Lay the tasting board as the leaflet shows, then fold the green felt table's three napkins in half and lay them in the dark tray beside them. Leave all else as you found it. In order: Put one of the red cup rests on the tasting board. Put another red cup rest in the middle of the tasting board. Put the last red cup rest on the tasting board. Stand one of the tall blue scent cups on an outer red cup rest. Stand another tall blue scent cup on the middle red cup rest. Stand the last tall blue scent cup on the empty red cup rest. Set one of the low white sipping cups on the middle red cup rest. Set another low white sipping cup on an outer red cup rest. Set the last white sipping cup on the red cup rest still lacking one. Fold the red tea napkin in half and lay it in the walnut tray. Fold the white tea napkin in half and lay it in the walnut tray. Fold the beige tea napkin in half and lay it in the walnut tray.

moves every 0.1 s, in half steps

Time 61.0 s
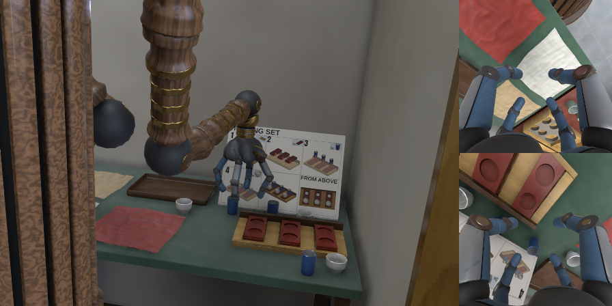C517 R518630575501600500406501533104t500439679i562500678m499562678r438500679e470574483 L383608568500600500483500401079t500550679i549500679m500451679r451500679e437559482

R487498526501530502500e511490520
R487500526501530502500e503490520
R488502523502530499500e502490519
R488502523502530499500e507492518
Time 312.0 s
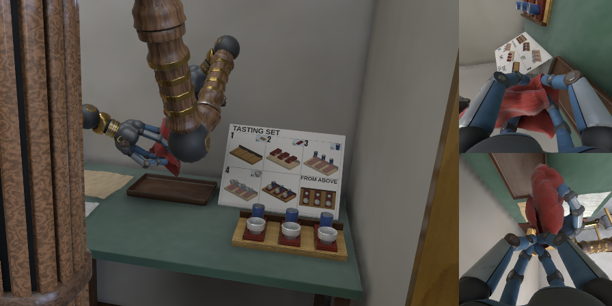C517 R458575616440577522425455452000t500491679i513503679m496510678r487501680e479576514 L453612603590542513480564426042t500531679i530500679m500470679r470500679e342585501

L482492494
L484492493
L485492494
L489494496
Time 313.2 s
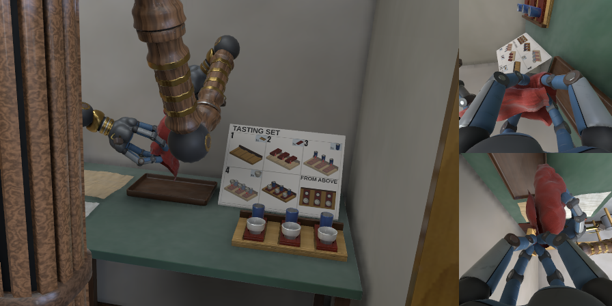C517 R458575616440577522425455452000t500491679i513503679m496510678r487501680e479576514 L449610602590542513481564426042t500531679i530500679m500470679r470500679e340585499

hold
hold
hold
hold
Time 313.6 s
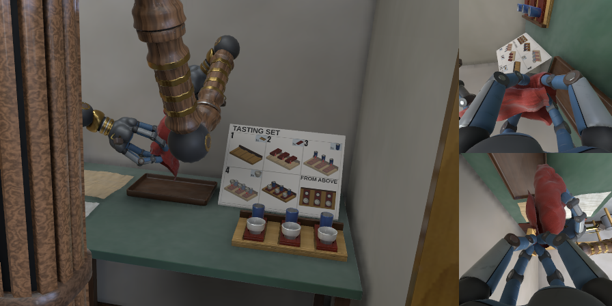C517 R458575616440577522425455452000t500491679i513503679m496510678r487501680e479576514 L449610602590542513481564426042t500531679i530500679m500470679r470500679e340585499

hold
hold
hold
hold
L496496498t500496500i495500500m500504500r504500500
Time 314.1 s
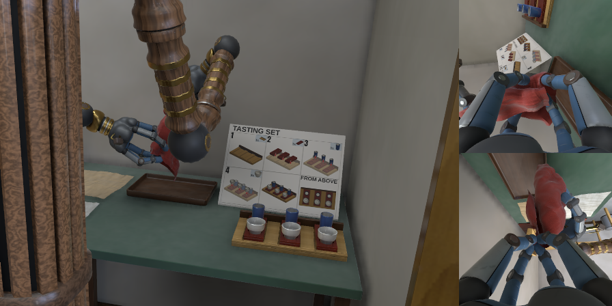C517 R458575616440577522425455452000t500491679i513503679m496510678r487501680e479576514 L449610602590542513480564426041t500531679i530500679m500470679r470500679e340585499

L494494499
L494492499t500496500i495500500m500505500r505500500
L495492497t500496500i495500500m500505500r505500500
L495492497t500496500i495500500m500505500r505500500
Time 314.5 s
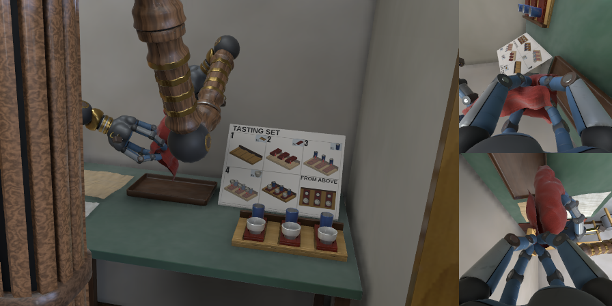C517 R458575616440577522425455452000t500491679i513503679m496510678r487501680e479576514 L449609602590542513480564426030t500525679i524500679m500475679r475500679e340585499

L495494497t500496500i495500500m500505500r505500500
L496494498t500496500i495500500m500505500r505500500
Lt500496500i495500500m500505500r505500500
Lt500495500i494500500m500505500r505500500
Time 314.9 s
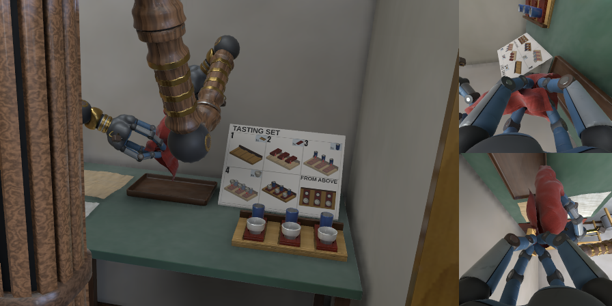C517 R458575616440577522425455452000t500491679i513503679m496510678r487501680e479576514 L448608602590542513480564426019t500520679i518500679m500481679r481500679e340585499

Lt500495500i494500500m500505500r505500500
Lt500495500i494500500m500506500r506500500
Lt500495500i494500499m500506499r506500499
Lt500495500i494500499m500506499r506500499
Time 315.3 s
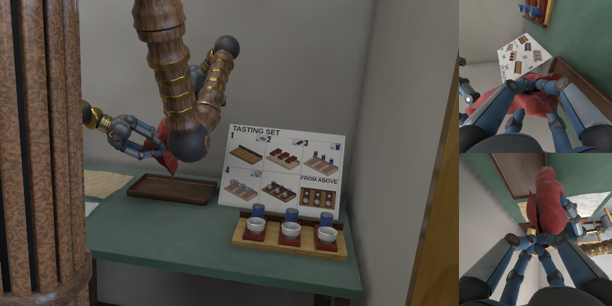C517 R458575616440577522425455452000t500491679i513503679m496510678r487501680e479576514 L448608602590542513480564426010t500514679i513500680m500486680r486500680e340585499

Lt500495500i493500499m500507499r507500499
Lt500494499i491500500r507499499
Lt500493499i496500498m500504498r509499499
Lt500492498r510499499
